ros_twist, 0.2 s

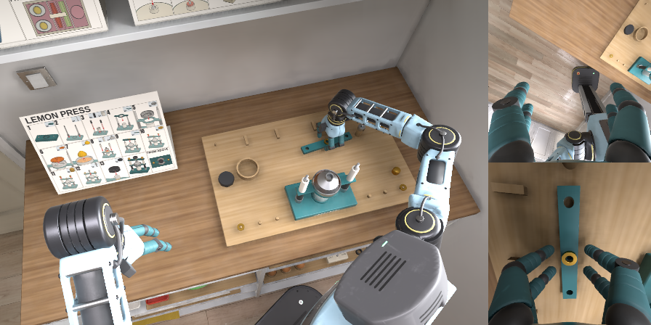R 457 -485 902, 0 0 -100, -91 41 0, 42, tips 18 -29 131, 19 29 131, -19 29 131, -19 -29 131. L 412 260 1386, 0 0 -100, 0 -100 0, 112, tips 19 66 131, 19 -66 131, -19 -66 131, -19 66 131. Base. Camera 173 210 2047, 33 -32 -89, -69 -72 0

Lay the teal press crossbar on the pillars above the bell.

right_twist: {linear: {x: 0.003, y: 0.001, z: -0.031}, angular: {x: 0.00, y: 0.00, z: 0.00}}
right_gripper: {position: 0.042}
right_thumb: {thumb_x: 0.000, thumb_y: 0.000, thumb_z: 0.000}
right_index: {index_x: 0.000, index_y: 0.000, index_z: 0.000}
right_middle: {middle_x: 0.000, middle_y: 0.000, middle_z: 0.000}
right_ring: {ring_x: 0.000, ring_y: 0.000, ring_z: 0.000}
left_twist: {linear: {x: 0.000, y: 0.000, z: 0.000}, angular: {x: 0.00, y: 0.00, z: 0.00}}
left_gripper: {position: 0.112}
left_thumb: {thumb_x: 0.000, thumb_y: 0.000, thumb_z: 0.000}
left_index: {index_x: 0.000, index_y: 0.000, index_z: 0.000}
left_middle: {middle_x: 0.000, middle_y: 0.000, middle_z: 0.000}
left_ring: {ring_x: 0.000, ring_y: 0.000, ring_z: 0.000}
cmd_vel: {linear: {x: 0.000, y: 0.000}, angular: {z: 0.00}}
